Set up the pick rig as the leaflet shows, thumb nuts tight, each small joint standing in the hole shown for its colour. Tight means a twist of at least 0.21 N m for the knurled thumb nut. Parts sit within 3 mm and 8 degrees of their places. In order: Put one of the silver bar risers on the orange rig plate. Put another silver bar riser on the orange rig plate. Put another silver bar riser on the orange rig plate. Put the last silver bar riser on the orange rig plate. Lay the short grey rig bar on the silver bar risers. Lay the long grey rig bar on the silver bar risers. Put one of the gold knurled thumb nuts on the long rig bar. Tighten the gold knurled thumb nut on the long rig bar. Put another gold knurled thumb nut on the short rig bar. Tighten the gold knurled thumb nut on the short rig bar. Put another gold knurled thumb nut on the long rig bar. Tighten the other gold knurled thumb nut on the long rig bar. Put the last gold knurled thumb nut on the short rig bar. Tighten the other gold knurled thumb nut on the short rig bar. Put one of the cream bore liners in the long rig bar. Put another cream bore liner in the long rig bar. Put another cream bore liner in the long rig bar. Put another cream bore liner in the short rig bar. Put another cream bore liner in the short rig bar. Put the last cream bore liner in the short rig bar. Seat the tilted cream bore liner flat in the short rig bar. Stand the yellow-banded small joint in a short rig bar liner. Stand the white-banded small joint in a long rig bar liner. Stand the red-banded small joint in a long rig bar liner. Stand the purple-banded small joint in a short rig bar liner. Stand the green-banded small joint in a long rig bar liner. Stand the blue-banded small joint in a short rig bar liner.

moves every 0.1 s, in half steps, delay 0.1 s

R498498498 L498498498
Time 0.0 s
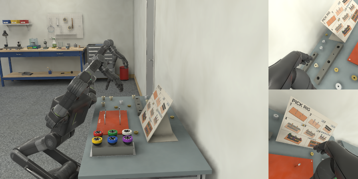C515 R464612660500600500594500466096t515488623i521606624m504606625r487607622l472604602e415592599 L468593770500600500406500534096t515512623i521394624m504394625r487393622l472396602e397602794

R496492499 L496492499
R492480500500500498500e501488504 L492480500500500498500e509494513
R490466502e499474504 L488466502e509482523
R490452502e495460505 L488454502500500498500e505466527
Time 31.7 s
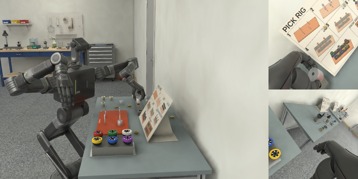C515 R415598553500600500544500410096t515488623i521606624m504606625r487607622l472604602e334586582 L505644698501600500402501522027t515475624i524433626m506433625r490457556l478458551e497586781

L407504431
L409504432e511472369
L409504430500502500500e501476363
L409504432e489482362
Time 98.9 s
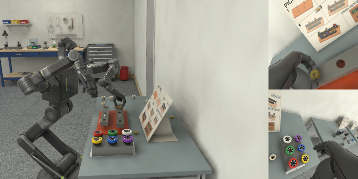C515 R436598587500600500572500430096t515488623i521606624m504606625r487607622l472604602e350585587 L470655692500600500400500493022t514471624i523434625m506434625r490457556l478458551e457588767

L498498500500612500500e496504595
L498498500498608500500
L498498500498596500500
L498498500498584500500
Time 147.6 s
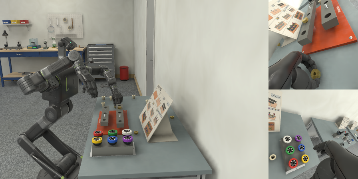C515 R436598587500600500572500430096t515488623i521606624m504606625r487607622l472604602e349585587 L460674748500600500449500586023t516471624i523433625m506434625r490460562l479460556e422613842

L500458498500484498500l500500498
L497452496500474500500
L496448493500466502500r500499497l500499498
L495448485500464500500
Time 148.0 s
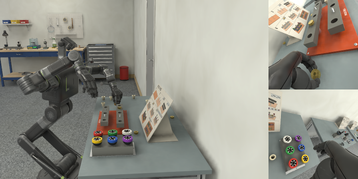C515 R436598587500600500572500430096t515488623i521606624m504606625r487607622l472604602e349585587 L460666747500600500440500580023t516471624i523433625m506435625r490460559l479460554e422611842

L496448478500462500500
L492454471500462500500r500499499l500499498
L491458463500462500500
L489466457500462500500
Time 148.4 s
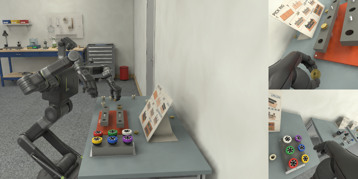C515 R436598587500600500572500430096t515488623i521606624m504606625r487607622l472604602e349585587 L458655742500600500419500559023t516471624i523433625m506435625r490459557l478458551e432611834

L489472453500462500500r499499499
L486480450500462500500e573496408
L486486448502462500500
L486492448502462500500
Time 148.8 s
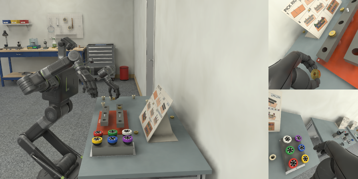C515 R436598587500600500572500430096t515488623i521606624m504606625r487607622l472604602e349585587 L456650733500600500407500538023t516471624i523433625m506435625r490458556l478458550e443611821

L486496448500462500500e552490394
L486498448500462500500e542476394
L486498448500462500500e534468393
L486498448500462500500e526468395
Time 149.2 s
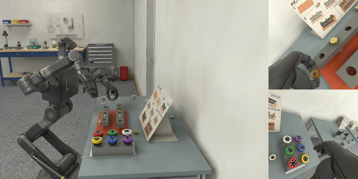C515 R436598587500600500572500430096t515488623i521606624m504606625r487607622l472604602e349585587 L454649722500600500401500511023t516471624i523433625m506435625r490458556l478458550e455608800

L486498450500462500500e519470398
L486496450500462500500e511474402
L484498448500462500500e503466404
L484498448500462500500e498458409
